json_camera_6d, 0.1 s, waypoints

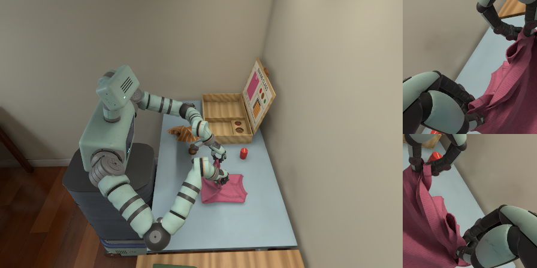R 82 222 1046, -2 72 69, 92 -25 29, 1, tips 14 35 103, 17 48 105, 4 48 105. L 81 131 1143, -2 72 70, -96 -21 18, 1, tips 14 -34 103, 17 -48 104, 4 -47 104. Base. Camera 1042, 2 -72 -70
{"right": {"position": [0.082, 0.222, 1.046], "rotation": [-0.383, -0.648, 0.659, 0.924, -0.253, 0.288], "gripper": 0.001, "thumb": [0.014, 0.035, 0.103], "index": [0.017, 0.048, 0.105], "middle": [0.004, 0.048, 0.105]}, "left": {"position": [0.081, 0.131, 1.143], "rotation": [-0.275, 0.667, -0.693, -0.961, -0.207, 0.182], "gripper": 0.001, "thumb": [0.014, -0.034, 0.103], "index": [0.017, -0.048, 0.104], "middle": [0.004, -0.047, 0.104]}, "base": [0.000, 0.000, 0.000]}

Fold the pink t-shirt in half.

{"right": {"position": [0.110, 0.232, 1.056], "rotation": [-0.396, -0.646, 0.652, 0.918, -0.262, 0.298], "gripper": 0.000, "thumb": [0.014, 0.047, 0.098], "index": [0.017, 0.038, 0.101], "middle": [0.004, 0.044, 0.103]}, "left": {"position": [0.109, 0.138, 1.154], "rotation": [-0.275, 0.666, -0.693, -0.961, -0.208, 0.182], "gripper": 0.000, "thumb": [0.014, -0.046, 0.098], "index": [0.017, -0.040, 0.101], "middle": [0.004, -0.046, 0.103]}, "base": [0.000, 0.000, 0.001]}
